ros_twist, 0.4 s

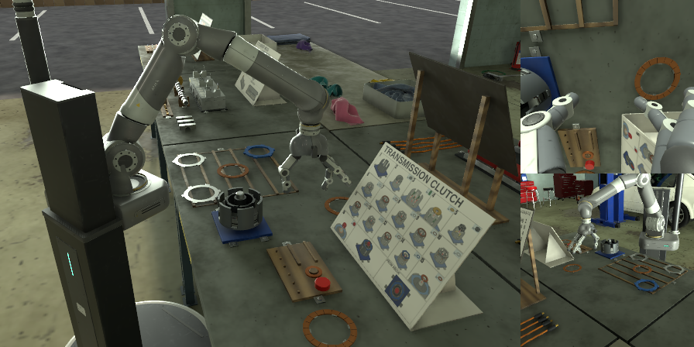R 411 -429 952, 0 0 -100, 76 -64 0, 98, tips 0 -62 176, 30 124 157, 0 59 178, -30 124 157. Base. Camera -611 -1086 1601, 69 57 -45, 64 -77 0

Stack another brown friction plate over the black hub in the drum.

twist: {linear: {x: 0.176, y: -0.109, z: -0.078}, angular: {x: -0.01, y: 0.00, z: 0.94}}
gripper: {position: 0.099}
thumb: {thumb_x: 0.000, thumb_y: 0.000, thumb_z: 0.000}
index: {index_x: 0.000, index_y: 0.000, index_z: 0.000}
middle: {middle_x: 0.000, middle_y: 0.000, middle_z: 0.000}
ring: {ring_x: 0.000, ring_y: 0.000, ring_z: 0.000}
cmd_vel: {linear: {x: 0.000, y: 0.000}, angular: {z: 0.000}}
